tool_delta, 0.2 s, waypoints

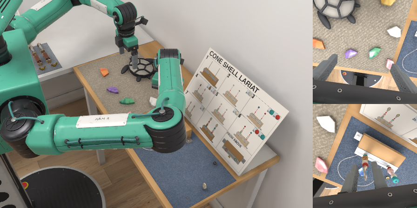R 49 895 927, 0 100 0, 94 0 -35, 28. L -112 828 1120, 1 100 0, 51 0 -86, 110. Base. Camera 1025, 1 70 72, 100 -1 0

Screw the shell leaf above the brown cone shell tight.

R500500500500500492472 L500500500500500501500 B500500500
